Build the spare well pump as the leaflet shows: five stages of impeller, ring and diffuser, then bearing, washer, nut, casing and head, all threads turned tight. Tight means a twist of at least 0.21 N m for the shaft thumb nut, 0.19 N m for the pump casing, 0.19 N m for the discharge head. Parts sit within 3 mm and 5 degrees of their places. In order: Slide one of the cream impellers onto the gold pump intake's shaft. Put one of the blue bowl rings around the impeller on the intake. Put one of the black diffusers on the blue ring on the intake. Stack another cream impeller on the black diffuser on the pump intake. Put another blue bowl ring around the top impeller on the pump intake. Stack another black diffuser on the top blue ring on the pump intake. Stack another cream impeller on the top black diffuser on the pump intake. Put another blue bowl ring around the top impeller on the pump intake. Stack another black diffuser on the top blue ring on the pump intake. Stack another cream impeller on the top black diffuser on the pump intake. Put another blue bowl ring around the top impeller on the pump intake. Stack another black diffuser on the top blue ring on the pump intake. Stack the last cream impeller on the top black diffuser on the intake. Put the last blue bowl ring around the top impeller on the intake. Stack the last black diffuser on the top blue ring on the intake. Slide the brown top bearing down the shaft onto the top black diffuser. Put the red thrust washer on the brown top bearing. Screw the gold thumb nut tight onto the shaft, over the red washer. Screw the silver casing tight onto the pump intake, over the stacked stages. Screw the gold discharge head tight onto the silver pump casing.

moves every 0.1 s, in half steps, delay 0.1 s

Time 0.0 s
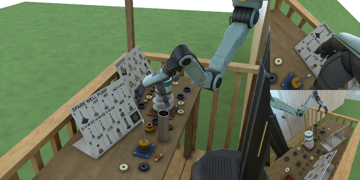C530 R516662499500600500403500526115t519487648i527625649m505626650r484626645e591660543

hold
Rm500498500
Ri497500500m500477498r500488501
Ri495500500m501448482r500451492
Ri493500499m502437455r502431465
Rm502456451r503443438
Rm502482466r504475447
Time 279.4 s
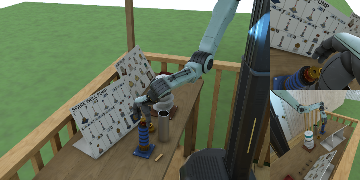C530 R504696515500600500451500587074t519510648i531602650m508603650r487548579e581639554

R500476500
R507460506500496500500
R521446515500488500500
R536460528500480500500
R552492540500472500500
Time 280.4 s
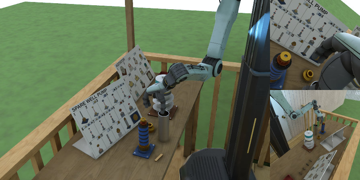C530 R523687530500600500423500564074t519510648i531602650m508603650r487548579e605657578

R547534534500474500500
R531548524500484498500
R514544512500494498500
R502530500500498500500
R500514498
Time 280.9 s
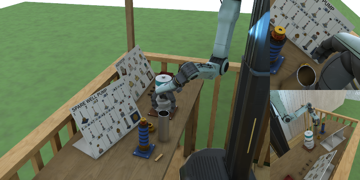C530 R532695537500600500414500550074t519510648i531602650m508603650r487548579e614661588

hold
hold
R500500502
R498506500
R498514500
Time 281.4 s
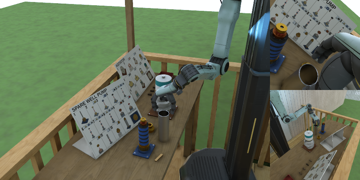C530 R532697536500600500413500550074t519510648i531602650m508603650r487548579e614661589

R500526500
R500540500
R500544500
R500538500
R500530500
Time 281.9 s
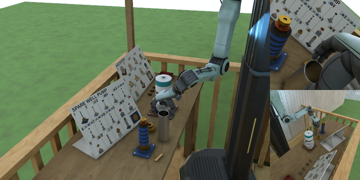C530 R532705536500600500413500550074t519510648i531602650m508603650r487548579e615661590

R500522500
R500512500
hold
hold
hold
R500500500
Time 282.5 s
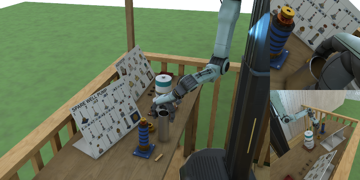C530 R532710536500600500413500550074t519510648i531602650m508603650r487548579e616661591

R502500500
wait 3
Rt500505500i500496500m500496500
Rt500507500i500495500m500495500
Ri500495500m500495500
Rt500505500i500495500m500495500
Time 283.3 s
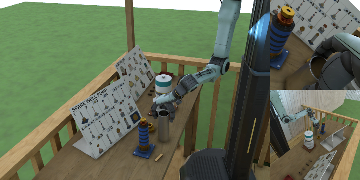C530 R532710536500600500413500550067t519513649i531599650m508600650r487548579e616661591

Rt500504500i500495500m500495500
Ri500495500m500495500
Rt500504500i500495500m500495500
Rt500499500i500495500m500495500
Rt500505500i500498500m500497499
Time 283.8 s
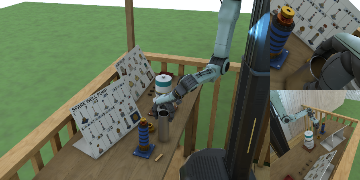C530 R532710536500600500413500550055t519518649i531592650m508592650r487548579e616661591

Rt501519498i499492499m500492498r500501498
Rt503533493i499486497m500487496r500500496
Rt503536491i498483497m499484495
R500494500t503537490i498481496m499481494r500500497
R500486500r500500497
R499468498r500500497
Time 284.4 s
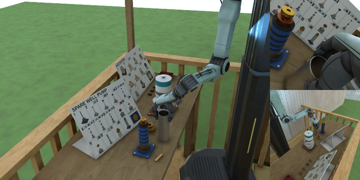C530 R532710536500600500413500550051t520521649i531591650m508591650r487549575e616661591

R497448497r500501497
R493424494502496500500r500501497
R488406491502490500500
R481398487500486500500r500501497
R475398485500484500500
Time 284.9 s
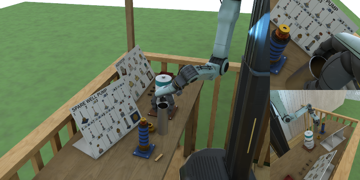C530 R530692534500600500411500546051t520521649i531591650m508591650r487550570e612660586

R471400483500482498500
R468400478500480498500r500501499
R466402473500478500500
R460406470500476502500
R455410466500476500500
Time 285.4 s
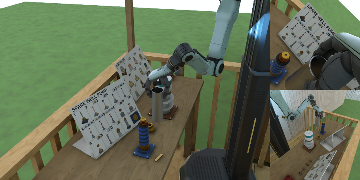C530 R522668529500600500405500530051t520521649i531591650m508591650r487551568e602656577

R448416460500474500500
R442438453500472500500
R437466447500472502500
R450504459500480502500
R476544480498490501500
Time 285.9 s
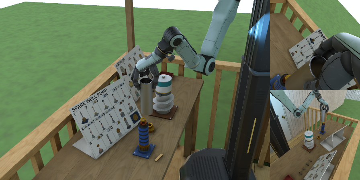C530 R507650517501600501400501505051t520521649i531591650m508591650r487551568e586647565

R495560495
R502548500
R503526503
hold
hold
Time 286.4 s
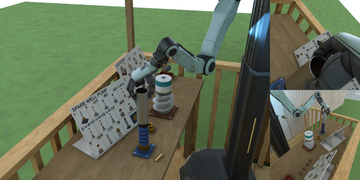C530 R504662514500600500400500500051t520521649i531591650m508591650r487551568e588649568

hold
hold
hold
hold
R501496502
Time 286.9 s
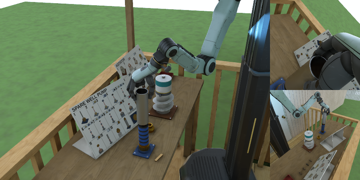C530 R504662514500600500400500500051t520521649i531591650m508591650r487551568e589650568

Rt502536490m500481495
hold
hold
R502498500
R504502501
R504504501
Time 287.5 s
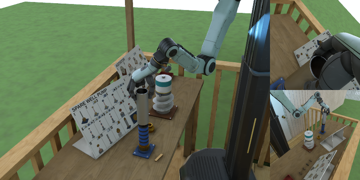C530 R504662515500600500400500501051t519521649i531591650m508591650r487551568e589650569

R504504501
R502506500
R500506500
R500506500
R502506500
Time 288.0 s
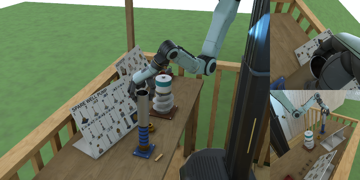C530 R505665515500600500400500500051t519521649i531591650m508591650r487551568e590650570

R502508500
R501508502
R502496500
R500496502
hold
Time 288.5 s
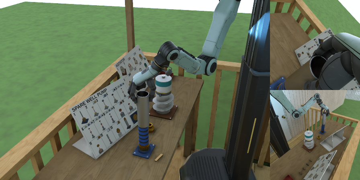C530 R505666514500600500400500501051t519521649i531591650m508591650r487551568e590651570

hold
hold
hold
R501494502
R500490502
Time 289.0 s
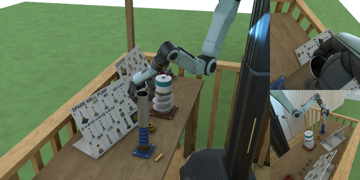C530 R505666515500600500400500501051t519521649i531591650m508591650r487551568e590651570

R500490500
hold
hold
hold
hold
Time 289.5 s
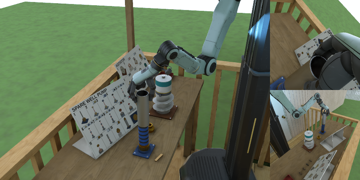C530 R505665515500600500400500501051t519521649i531591650m508591650r487551568e590651570

hold
hold
R500496500
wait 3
R501494502
R501496504
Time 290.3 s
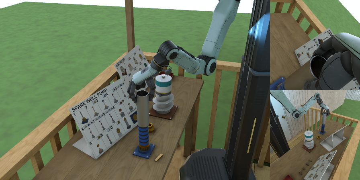C530 R504665514500600500400500501051t519521649i531591650m508591650r487551568e590650570

R501500504
R501502502
R500504500
R500504500
R502504500
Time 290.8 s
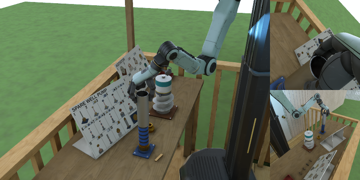C530 R504666515500600500400500501051t519521649i531591650m508591650r487551568e590651570

R501504502
hold
hold
hold
R500504500500492500500
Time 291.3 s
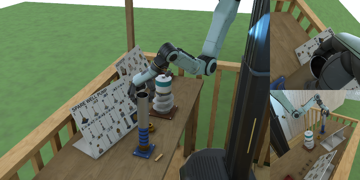C530 R504668515500600500400500501051t519521649i531591650m508591650r487551568e591651571

R500514500500484500500
R502526500500476500500
R500536500500470500500
R500542500500466500500
R500540500500466500500
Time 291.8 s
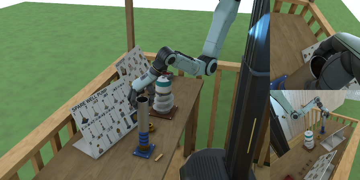C530 R504675515500600501402501480051t519521649i531591650m508591650r487551568e593653575

R502540500498466500500
R502542500498464501500
R500542500498464501500
R500540502500466500500
R500538500500466500500
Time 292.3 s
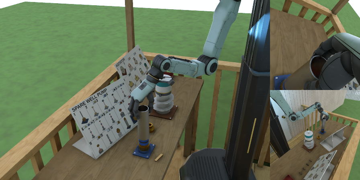C530 R504688515500600501414501449051t519521649i531591650m508591650r487551568e595655581

R500536500498470500500
R500526500498478500500
R500514500498484501500
R502508500500488502500
R500508500500492500500
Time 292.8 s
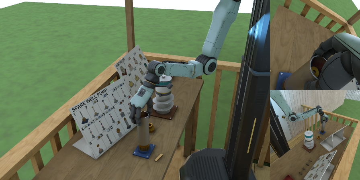C530 R504696515500600501429500430051t519521649i531591650m508591650r487551568e594656583

hold
hold
R500496500498526500500
R500496500500552500500
R500498498500562502500
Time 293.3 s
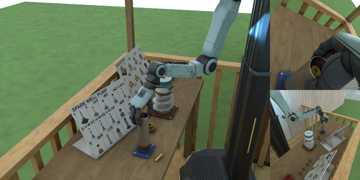C530 R504697515501600500421501439050t519521649i531589650m508590650r487551568e595656583

R500498500500564502500
R500496500500564500500
R500498500502566500500t505537490m500482494
R500498500502566500500
R500496500502564500500
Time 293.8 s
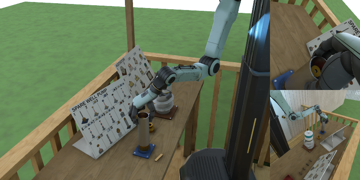C530 R504697515500600500400500495050t518521649i531589650m508590650r487551568e598656578

R500496500502544500500
hold
hold
R500496498500500500500t504532492i498485497m499485495
R500498494t501513498i499494499m500494498
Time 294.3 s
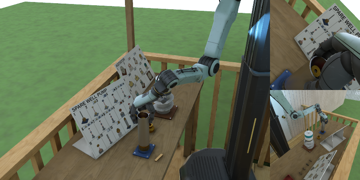C530 R504697515500600500402500520050t519521649i531589650m508590650r487551568e595653573

R498488473t500499500i500501500m501500500
R500478449m501500500
R515470432t502500500m500499500
R536474439t501498500i500502500m500499499
R545480468t500497500i500503500m500500499
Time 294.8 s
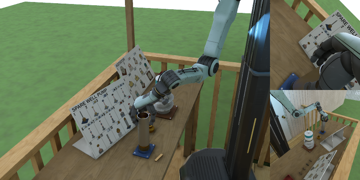C530 R506693504500600500402500520053t519520649i531590650m509593651r487551568e593650566

R539486499t500494500i500506500m500505500r500499502
R514496518498496500500t500493500i500508500m500508500r500499506
R485500525500492498500t501495500i500506500m499506500r500497508
R475502535502490499500t501498500r500498508
R478502546500492500500t501500500r500499505
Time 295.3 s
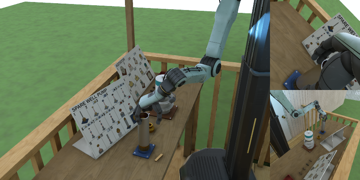C530 R510690503500600500401500515069t519512649i531599650m511601650r487549575e596651567

R488500555500492500500t500501500m497499499r500500503
R498500557500492500500m497496499r500500502
R507502553500492500500m497493499
R512502550502492500500m498492499
R520502544502490499500i499494500
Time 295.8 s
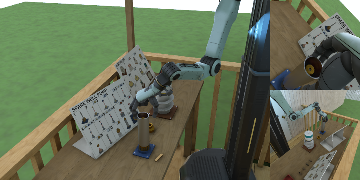C530 R508690517499600500400500506071t519513649i532606650m507601649r487548580e598655576

R527502540500490498500i498491500m501498500
R534502531500490498500i498487501m502501501
R536502519500488500500i499485501
R538502503500488500500i501484500
R536504488500488498500i502487499
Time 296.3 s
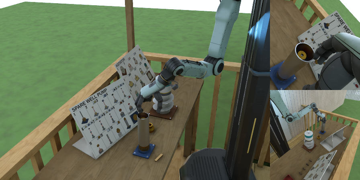C530 R514690526499600500400499498068t519513649i528601650m508599650r487548580e606659585

R533504475500486498500i502491499
R527504465500486498500i503498500
R520504462500486498500i503505501
R512504460500486498500i503508501
R505504456500486498500i503509501
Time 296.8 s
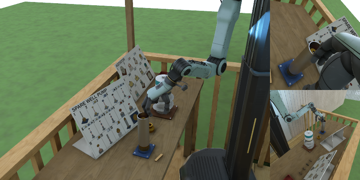C530 R522690520499600500401499488060t519513649i530590649m506594649r487548580e609660586

R496506451500486498500i501507500m502509501
R487508453499488498500i499504500m503514502
R477508459499488498500m503517503
R469508474500488498500m502519503
R464508489500488498500m500518502
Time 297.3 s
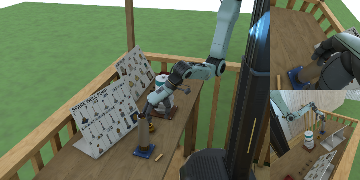C530 R521690508499600500403499477065t519513649i531599650m510595649r487548580e606658581

R463508501499490498500m499512501
R463502509499490498500m498506500
R465502518500490500500m498501500
R467500527500490500500m498497500
R470500536500490500500m498494500
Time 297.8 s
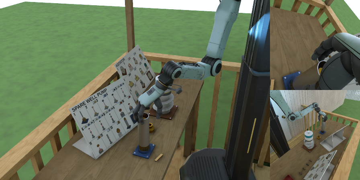C530 R512691510500600501406500467072t519513649i531599650m509610650r487548580e600657579

R473500541500490500500m499493500
R480502547500490500500m499492500
R488500550500492500500m500493499
R498500549500492500500
R507502547500490500500i498492500
